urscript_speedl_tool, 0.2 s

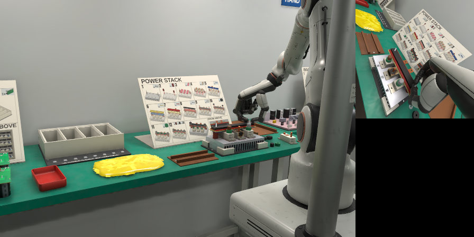R 306 310 1289, -2 100 0, -89 -1 45, 1, tips 24 49 155, 26 81 156, 9 62 97, -14 57 86, -30 57 78. Base. Camera 398, 0 22 97, 100 -2 0

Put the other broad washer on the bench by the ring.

speedl(in_tool([0.000, 0.000, -0.002, 0.00, 0.00, 0.00]), a=5)
rq_move(255)
set_thumb([0.000, 0.000, 0.000])
set_index([0.000, 0.000, 0.000])
set_middle([0.000, 0.000, -0.009])
set_ring([0.000, 0.003, -0.007])
set_little([-0.002, 0.002, -0.006])
set_base([0.000, 0.000, 0.00])
